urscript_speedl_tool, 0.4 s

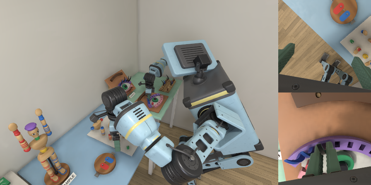R 81 706 1037, 0 100 2, 19 -2 98, 8. L -94 495 429, -1 100 0, -9 0 100, 110. Base. Camera 1492, 0 53 85, 100 1 0

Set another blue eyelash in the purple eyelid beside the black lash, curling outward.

speedl(in_tool([0.000, 0.002, -0.059, 0.00, 0.00, 0.00]), a=5) # right
rq_move(201) # right
speedl(in_tool([0.000, 0.000, 0.000, 0.00, 0.00, 0.00]), a=5) # left
rq_move(0) # left
set_base([0.000, 0.000, 0.000])
